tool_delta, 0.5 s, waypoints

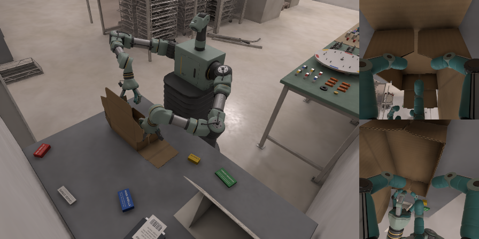R -231 827 1046, 16 90 -42, 92 2 38, 48, tips 0 -32 132, 27 16 132, -28 16 132. L -145 898 879, -33 88 33, -32 22 -92, 45, tips 0 30 131, 26 -15 132, -27 -16 133. Base. Camera 976, 3 67 74, 100 -5 0

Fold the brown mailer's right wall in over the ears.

R596431455488485510499i500500500m500500500 L504501509502500499512t500505503i511495504m500500500 B500500500
